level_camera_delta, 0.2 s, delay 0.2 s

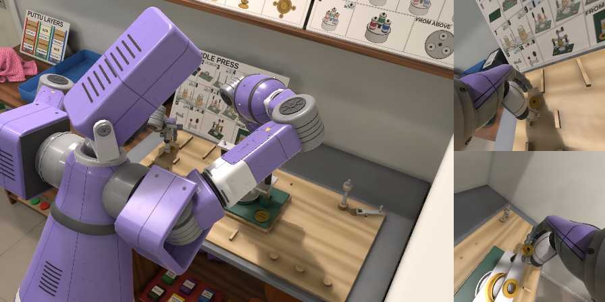R 126 868 982, -1 100 0, 88 1 -48, 23, tips 15 28 125, 23 65 125, 7 65 125, -10 42 57. L -192 1051 1260, 0 100 0, -13 0 -99, 54, tips 15 -12 125, 23 -81 126, 7 -81 126, -10 -41 66. Base. Camera 1100, 0 65 76, 100 -1 0

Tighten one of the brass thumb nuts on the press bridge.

R500500499500533500485t503517495i499491498m499493498r500501499 L500500500500500500499t500500500i500500500m500500500r500500500
